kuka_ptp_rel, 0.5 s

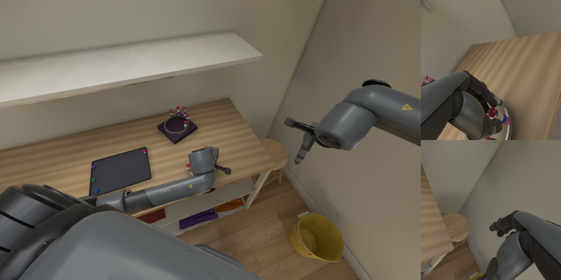R joints 69 70 -65 118 -125 81 -98, 520 -144 1074, 0 0 -100, 96 -28 0, 96, tips 17 -13 122, 29 106 123, 6 107 125, -18 107 121. L joints 1 37 -45 118 -7 -73 66, 465 152 866, 0 -1 -100, -99 -16 0, 21, tips 17 -28 124, 25 -65 125, 6 -65 125, -13 -41 66. Torso joints 752. Camera 120 28 1500, 58 23 -78, 36 -93 0

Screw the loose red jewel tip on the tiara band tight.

R: PTP_REL {A1 0.08, A2 -0.04, A3 0.03, A4 0.11, A5 0.01, A6 0.16, A7 0.09}
L: PTP_REL {A1 3.77, A2 -22.28, A3 3.61, A4 -14.52, A5 -14.94, A6 -28.86, A7 30.00}
L: GRIP(20.9)
